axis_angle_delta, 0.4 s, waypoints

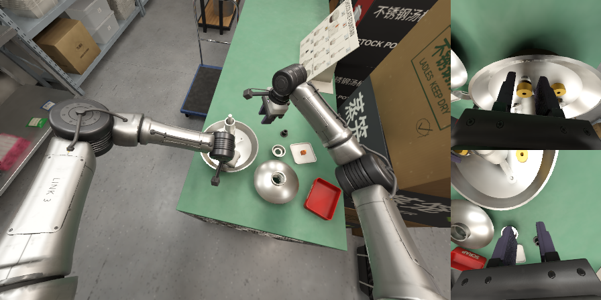R 621 -124 189, -4 19 -98, 98 20 0, 33. L 478 13 91, 17 -8 -98, 44 90 0, 33. Base. Camera 221 4 715, 43 3 -90, 6 -100 0

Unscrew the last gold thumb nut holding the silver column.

right position: 0.0 0.0 0.0
left position: 0.6 0.6 0.0; rotation: 0.00 0.00 -1.00 34.5
base: 0.0 0.0 0.0
